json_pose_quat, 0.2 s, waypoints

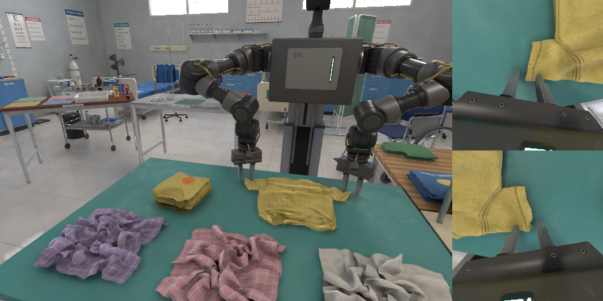R 424 -215 800, 0 0 -100, 50 -86 0, 34. L 422 170 800, 0 0 -100, -49 -87 0, 33. Base. Camera 1306 -47 1277, -89 -25 -37, -27 96 0
{"right": {"position": [0.424, -0.215, 0.800], "rotation": [0.000, -0.965, -0.261, -0.002], "gripper": 0.034}, "left": {"position": [0.422, 0.170, 0.800], "rotation": [0.002, 0.967, -0.255, -0.002], "gripper": 0.033}, "base": [0.000, 0.000, 0.000]}

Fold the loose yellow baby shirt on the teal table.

{"right": {"position": [0.425, -0.217, 0.813], "rotation": [0.001, -0.964, -0.265, -0.002], "gripper": 0.036}, "left": {"position": [0.422, 0.172, 0.814], "rotation": [0.002, 0.965, -0.262, -0.002]}, "base": [0.000, 0.000, -0.001]}
